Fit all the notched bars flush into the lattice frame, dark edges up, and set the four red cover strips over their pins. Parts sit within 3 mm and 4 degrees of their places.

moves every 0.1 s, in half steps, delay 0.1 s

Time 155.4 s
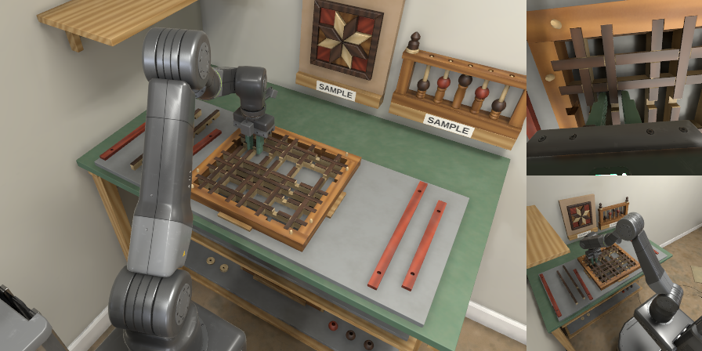C544 R493703488501600501585500447022e462590418

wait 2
R499484498
R499466496
R495448497
R488442499
R465458505
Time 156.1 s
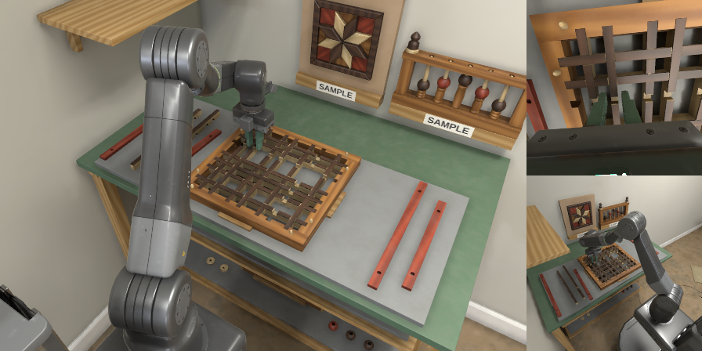C544 R492697488501600501585500447022e462588415

R439484511
R413498516
R396498518
R388498518499500502500
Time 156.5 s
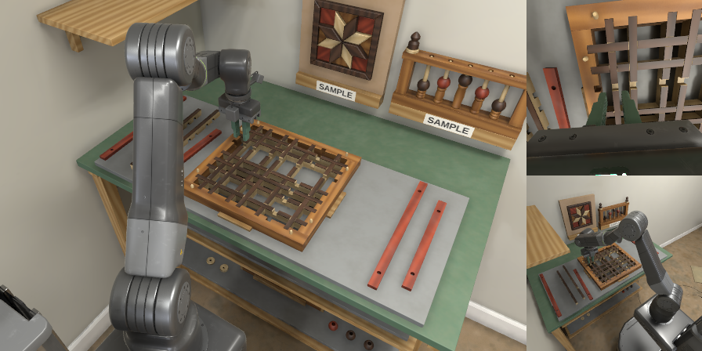C544 R481692490501600501585500447022e456586414

R386498517
R385500519
R387502520
R400512517
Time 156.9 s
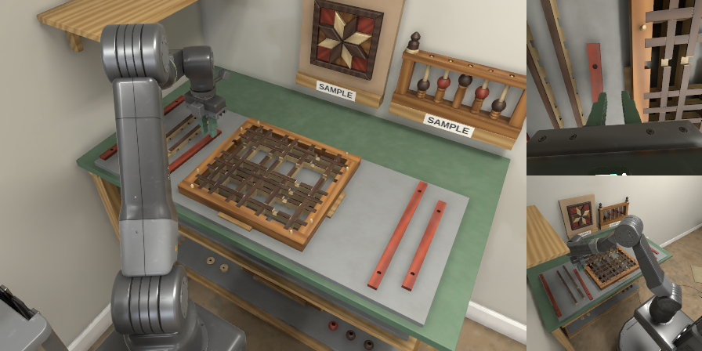C544 R456692495500600500585500447022e445586415

R416524513
R444528508499500502500
R472520503
R492510500
